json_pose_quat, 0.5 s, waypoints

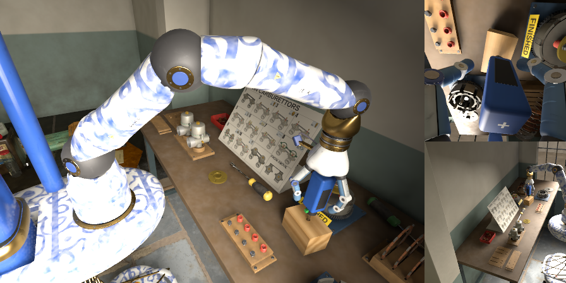R 521 -304 1001, -1 -1 -100, 87 -49 -1, 74, tips 0 -45 146, 39 22 147, -39 23 146. Base. Camera 83 -530 1410, 44 73 -52, 86 -50 2
{"arm": {"position": [0.521, -0.304, 1.001], "rotation": [0.000, -0.863, -0.506, 0.008], "gripper": 0.074, "thumb": [0.000, -0.045, 0.146], "index": [0.039, 0.022, 0.147], "middle": [-0.039, 0.023, 0.146]}, "base": [0.000, 0.000, 0.000]}

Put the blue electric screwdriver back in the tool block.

{"arm": {"position": [0.509, -0.296, 1.102], "rotation": [-0.001, -0.863, -0.506, 0.007], "gripper": 0.075, "index": [0.040, 0.022, 0.146]}}
